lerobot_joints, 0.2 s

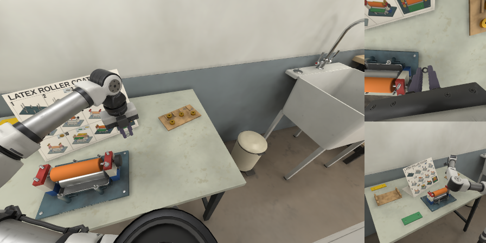R joints -71 99 81 116 78 94 118, 662 88 141, 0 0 -100, 27 -96 0, 15. Torso joints 605. Base. Head -15 45. Camera 248 -21 579, 68 -19 -71, -27 -96 0
{"j1.pos": -70.9, "j2.pos": 99.3, "j3.pos": 80.5, "j4.pos": 115.9, "j5.pos": 77.5, "j6.pos": 94.2, "j7.pos": 118.3, "grip.pos": 14, "t1.pos": 605.1, "forward.pos": 0.0, "left.pos": 0.0, "turn_left.pos": 0.0, "pan.pos": -15.4, "tilt.pos": 45.2}

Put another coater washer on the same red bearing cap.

{"j1.pos": -79.5, "j2.pos": 99.3, "j3.pos": 77.4, "j4.pos": 119.2, "j5.pos": 75.5, "j6.pos": 96.4, "j7.pos": 123.3, "grip.pos": 8, "t1.pos": 605.1, "forward.pos": 0.2, "left.pos": 0.2, "turn_left.pos": 0.0, "pan.pos": -15.4, "tilt.pos": 45.2}
